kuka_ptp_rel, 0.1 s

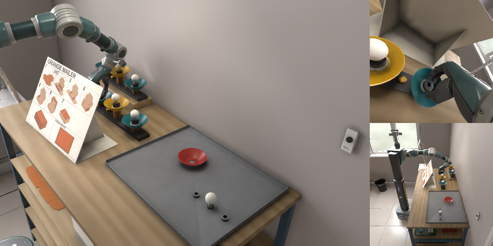R joints 7 101 -62 59 -27 86 24, 182 -627 76, -1 1 -100, -12 99 1, 22, tips 14 27 124, 24 66 125, 6 64 125, -10 41 57, -21 41 52. Torso joints 790. Base. Camera -1243 -322 787, 76 -40 -52, -45 -89 3

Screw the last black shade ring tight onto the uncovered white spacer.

PTP_REL {A1 0.45, A2 2.19, A3 -5.19, A4 2.93, A5 9.71, A6 -5.25, A7 4.49}
GRIP(7.5)
